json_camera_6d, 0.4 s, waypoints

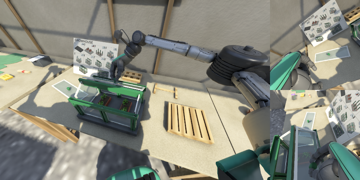R -105 -62 477, -22 96 15, -72 -26 64, 12, tips 15 32 124, 24 57 126, 6 60 125, -10 42 56, -22 42 51. L -546 -62 293, -3 72 70, -10 69 -72, 19, tips 15 -23 124, 15 -70 125, 7 -44 74, -10 -40 66, -21 -39 59. Base. Head -14 37. Camera 495, 3 -72 -69
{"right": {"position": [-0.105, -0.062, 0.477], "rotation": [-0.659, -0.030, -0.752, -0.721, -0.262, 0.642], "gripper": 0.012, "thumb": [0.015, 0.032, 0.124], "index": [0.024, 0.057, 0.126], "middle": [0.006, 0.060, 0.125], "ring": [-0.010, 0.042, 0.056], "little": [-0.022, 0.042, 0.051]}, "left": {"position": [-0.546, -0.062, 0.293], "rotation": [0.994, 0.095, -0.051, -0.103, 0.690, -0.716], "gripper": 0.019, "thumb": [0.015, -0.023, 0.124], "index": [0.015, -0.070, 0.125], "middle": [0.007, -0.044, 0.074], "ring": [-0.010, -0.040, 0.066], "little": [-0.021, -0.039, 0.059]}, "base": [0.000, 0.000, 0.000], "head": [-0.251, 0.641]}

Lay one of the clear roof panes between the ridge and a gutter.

{"right": {"position": [-0.105, -0.057, 0.480], "rotation": [-0.664, 0.024, -0.747, -0.719, -0.295, 0.630], "gripper": 0.000, "thumb": [0.016, 0.045, 0.120], "index": [0.023, 0.051, 0.123], "middle": [0.006, 0.053, 0.122], "ring": [-0.011, 0.042, 0.056], "little": [-0.022, 0.042, 0.051]}, "left": {"position": [-0.546, -0.061, 0.293], "rotation": [0.994, 0.095, -0.051, -0.103, 0.691, -0.716], "gripper": 0.019, "thumb": [0.015, -0.023, 0.124], "index": [0.015, -0.070, 0.125], "middle": [0.007, -0.044, 0.074], "ring": [-0.010, -0.040, 0.066], "little": [-0.020, -0.039, 0.059]}, "base": [0.000, 0.000, 0.000], "head": [-0.250, 0.641]}
